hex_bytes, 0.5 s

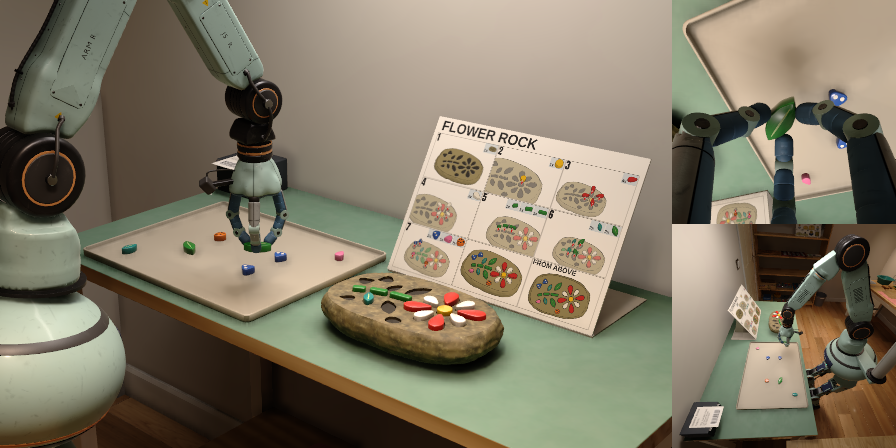R -140 656 1684, -1 100 0, 0 0 100, 26, tips 0 -22 146, 18 10 146, -18 11 147. Base. Camera 753, 0 35 94, 100 0 0

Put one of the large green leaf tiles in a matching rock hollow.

2A054F7BB7F77F7637EBF800800800800800800800800800800800800
